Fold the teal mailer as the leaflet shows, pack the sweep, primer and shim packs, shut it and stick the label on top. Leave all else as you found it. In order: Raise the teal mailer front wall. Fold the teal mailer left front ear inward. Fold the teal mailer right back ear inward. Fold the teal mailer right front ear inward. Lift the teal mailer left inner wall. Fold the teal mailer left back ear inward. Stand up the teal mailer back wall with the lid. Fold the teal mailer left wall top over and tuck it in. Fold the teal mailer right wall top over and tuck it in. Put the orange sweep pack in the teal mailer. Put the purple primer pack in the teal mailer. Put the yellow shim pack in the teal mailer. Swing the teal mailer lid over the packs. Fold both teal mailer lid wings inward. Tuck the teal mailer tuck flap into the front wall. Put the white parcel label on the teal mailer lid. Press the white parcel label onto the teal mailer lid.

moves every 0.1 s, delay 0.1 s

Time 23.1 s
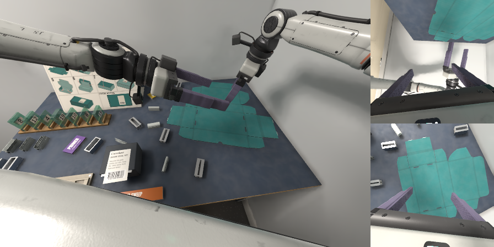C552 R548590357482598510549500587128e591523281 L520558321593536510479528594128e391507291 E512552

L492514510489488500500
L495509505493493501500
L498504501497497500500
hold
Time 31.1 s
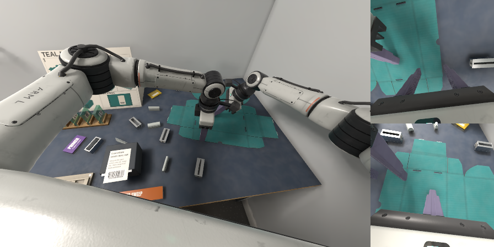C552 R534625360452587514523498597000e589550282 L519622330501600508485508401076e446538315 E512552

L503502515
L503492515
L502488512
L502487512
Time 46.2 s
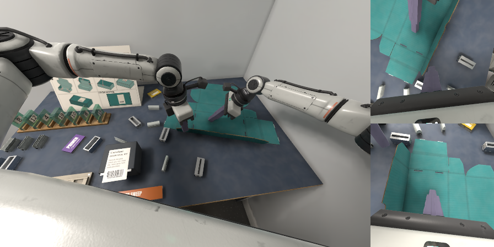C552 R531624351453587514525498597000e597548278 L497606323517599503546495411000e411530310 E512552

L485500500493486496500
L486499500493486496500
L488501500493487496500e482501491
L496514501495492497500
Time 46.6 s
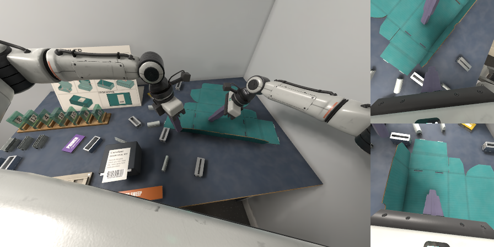C552 R531624351453587514525498597000e597548278 L491605322524597497563482424000e402532305 E512552

L504528502498497499500
L508533502
L508531503500499501500
L506522512500497500500
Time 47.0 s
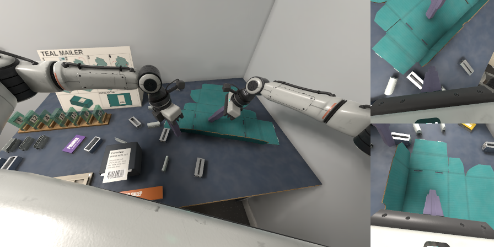C552 R531624351453587514525498597000e597548278 L492617322525597495567479429000e405539307 E512552

L504511522499495500500
L502502526497490500500
L502497526496486501500e509497504
L506495526496484501500e513494506
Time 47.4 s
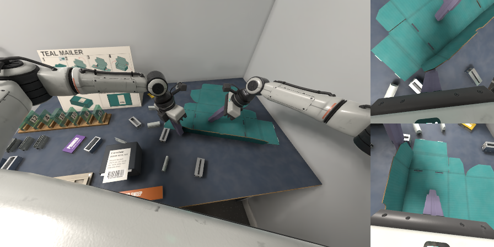C552 R531625351453587514525498597000e597548278 L494621331526597495575477438000e409540309 E512552

L511494526496482501500
L517494522496482501500
L522495518496482501500
L526497512496482501500
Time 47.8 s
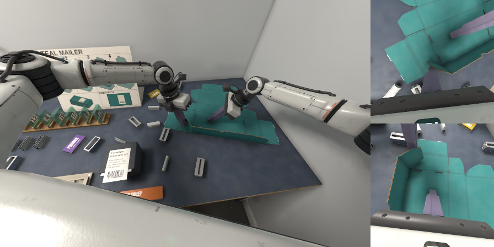C552 R531624351453587514525498597000e597548278 L499618341525597495589475461000e418539312 E512552

L527499505496484500500
L526501499497489500500
L524502494499494500500
L521503489
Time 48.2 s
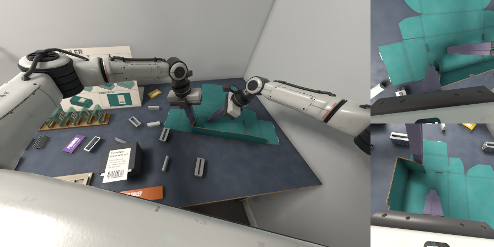C552 R531624351453587514525498597000e597548278 L511617342525597496595475482000e428539314 E512552

L517505487e509499501
L512505486e507499501
L508502488e504498501
L502491497
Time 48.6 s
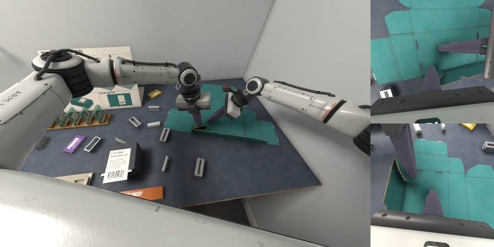C552 R531625351453587514525498597000e597549278 L517619336525597496595475483000e431539314 E512552

L496476508499500500500
L492465512
L491464510
L495477506
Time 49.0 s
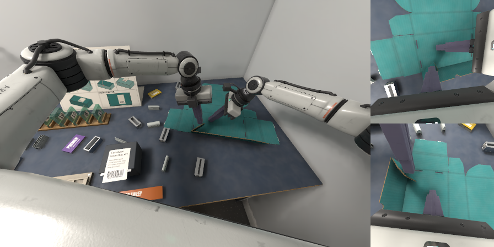C552 R531624351453587514525498597000e597548278 L515606338525597496595474483000e428532314 E512552

L499494503
hold
hold
hold
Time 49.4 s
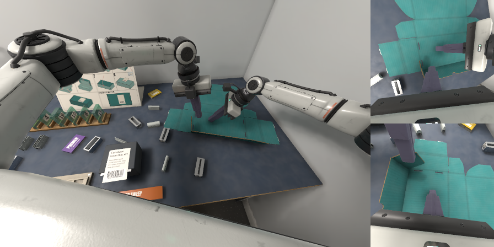C552 R531624351453587514525498597000e597548278 L514602339525597496595474483000e428532314 E512552

hold
hold
R501514495 L505505504504507499500
R501508497 L510508507508513497500e501500500
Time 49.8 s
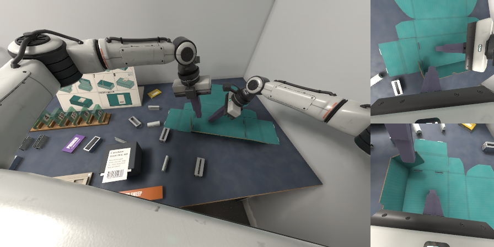C552 R531624351453587514525498597000e597548278 L514602339525597496595474481000e428532314 E512552

R500502498 L511508507510515496500
R501497499498501499500 L511507507511516497500
R505493501496507499500 L511508506510516497500
R510492503494514499540 L511508506510515497500
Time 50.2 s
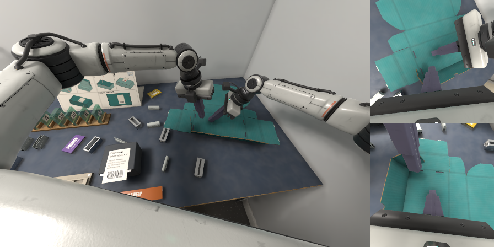C552 R531623350455588512527501596000e597546278 L519606341530595504586475455000e429534314 E512552

R513494502493517499540e505488498 L511508506510515497500
R513495501493517499540 L511508506510515497500
R512494501493517498540 L511507507510515496500
R512495501493517498540 L511507506510515496500
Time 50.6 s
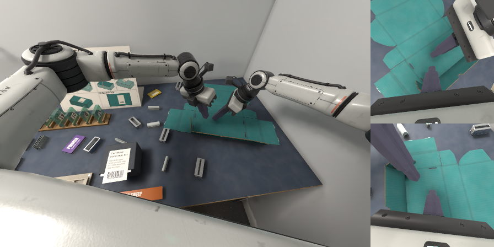C552 R536621351459590513548509587002e598543277 L524609344535593510574479436000e429536314 E512552

R513494502493517499540 L511508506510515497500
R514495501493518499540 L511508505510515497500
R513494501493518499538 L511508505510515496500
R512494501493517499500 L511508506510515496500
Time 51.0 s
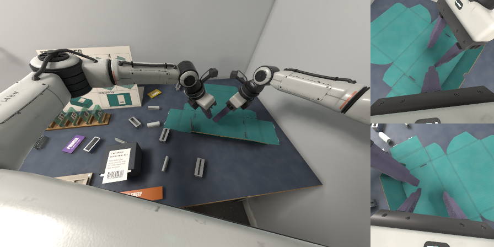C552 R542618351465593514572517567092e600539277 L529613346544589515552488416000e429541313 E512552

R512494501492517499500e497490503 L511508506510515497500
R512493502493517499500 L511511504509515497500
R511491503494517499500 L510521502505509498500
R511490504494518500500 L510529500501503500500e512512499
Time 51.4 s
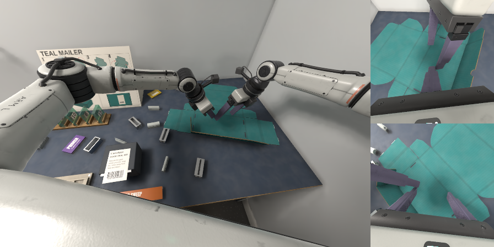C552 R548616351471595512587521544100e599535277 L534617350552584517532499405000e430546313 E512552

R511492503493518499500 L507523500
R513495500492517499500 L501513501
R512495501493517499500 L498510498
R513496502493517499500 L496512497
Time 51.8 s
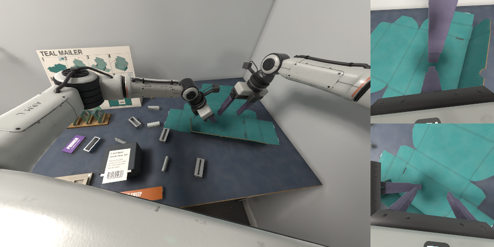C552 R554612352475596509596524516100e598533278 L536624350553583517531500405000e433549313 E512552

R514497502493517499500
R515497503494516498500e494493504 L496513496
R523497508498513496500
R533495514503509494500
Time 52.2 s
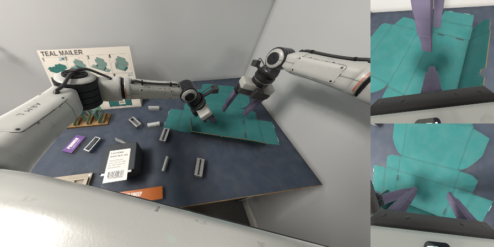C552 R560611354479598506597521489100e596531279 L536624350554582518531501405000e432549313 E512552

R542498519508506493500
R545500523511503492500
R539501521510502492500
R530501517508501494500
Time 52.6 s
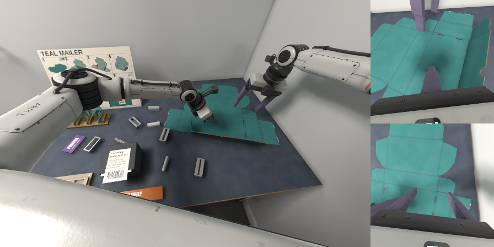C552 R579609362491598519598512483100e600530277 L536624350554582518531501405000e432549313 E512552

R517501510505500496500
R506501504
hold
hold
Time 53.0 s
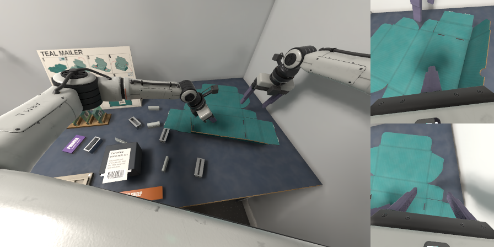C552 R585610365496597525598509483100e601531276 L536624350554582518531501405000e432549313 E512552

hold
hold
R500501501
R500501502
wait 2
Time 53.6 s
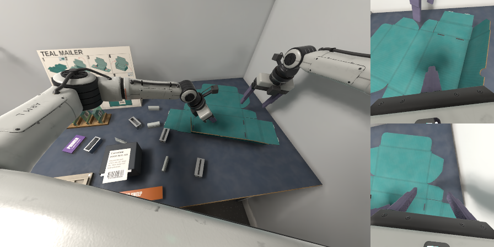C552 R585610366496597525598509483100e601531276 L536624350554582518531501405000e432549313 E512552

R500502500
hold
R501507501 L495516496
R501516502e497506502 L495521495
R500523502e496507502 L494524495498500503500
